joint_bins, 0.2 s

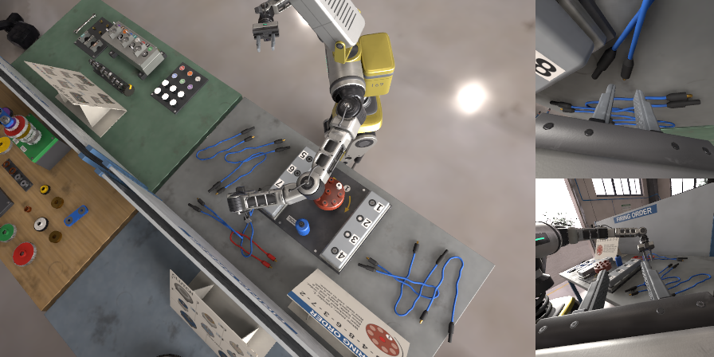R joints 7 77 -16 115 -11 60 -95, 352 -186 284, 5 100 5, 100 -5 0, 50. L joints 73 58 -85 59 116 -78 -94, 501 384 67, 1 -47 -88, 100 3 0, 29. Torso joints 470. Base. Camera 194 900 1539, 13 -36 -92, -99 5 -16

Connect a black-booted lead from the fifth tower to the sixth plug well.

128 128 128 128 128 128 128 115 119 123 130 120 130 134 124 67 128 128 128 128
